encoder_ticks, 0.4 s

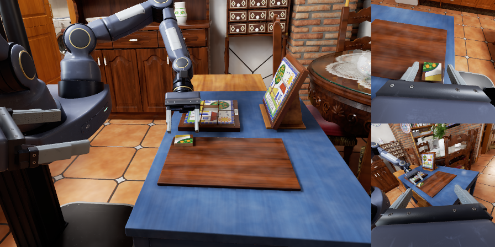R joints 76 21 5 105 52 90 41, 323 -416 242, 64 74 -23, 73 -67 -14, 110. L joints 26 64 36 106 -6 16 92, 453 -18 55, 7 -77 -64, -100 -8 0, 74. Torso joints 463. Base. Camera 577 -807 435, -13 90 -41, 99 12 -5
2908,2292,2107,3241,2638,3074,2516,110,2346,2773,2460,3255,1977,2226,3092,74,463,0,0,2048

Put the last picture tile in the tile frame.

2908,2292,2108,3241,2639,3074,2516,110,2347,2783,2457,3248,1975,2226,3087,74,463,0,0,2048
